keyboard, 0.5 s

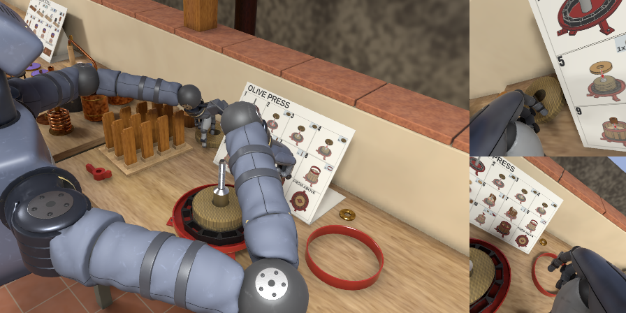R 90 551 728, -5 100 5, 78 1 63, 49, tips 15 3 124, 15 90 125, 7 44 75, -10 40 66, -22 39 59. L -58 745 1222, 6 100 -3, -27 -1 -96, 48, tips 15 -3 124, 15 -90 125, 6 -43 74, -10 -40 66, -22 -39 59. Base. Camera 833, 2 56 83, 100 -4 0

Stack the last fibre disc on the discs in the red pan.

R> d9 r35 s17 k2 e3 l2 L> d7 f30 w82 i1 q6 j3
